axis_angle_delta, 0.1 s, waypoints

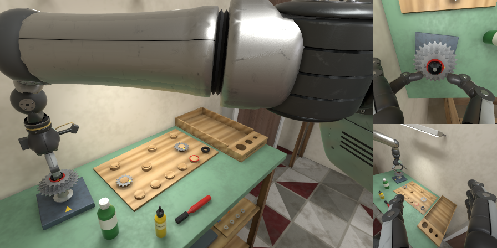R 513 -111 537, 51 81 -28, 85 -43 31, 126, tips 0 -75 145, 23 74 147, 0 74 147, -23 74 147. L 484 668 147, 1 0 -100, -92 -38 0, 44, tips 0 32 129, 23 -102 129, 0 -30 130, -23 -103 129. Base. Camera -116 427 603, 84 -24 -49, -27 -96 2

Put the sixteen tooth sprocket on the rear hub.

right position: -0.1 0.0 0.0; rotation: 0.57 -0.82 0.04 0.1
left position: -0.1 0.0 0.0; gripper: 5.7; thumb: 0.0 0.9 0.9; index: 0.0 0.8 0.6; middle: 0.0 -1.1 1.0; ring: 0.0 0.8 0.6
base: 0.0 0.0 0.0
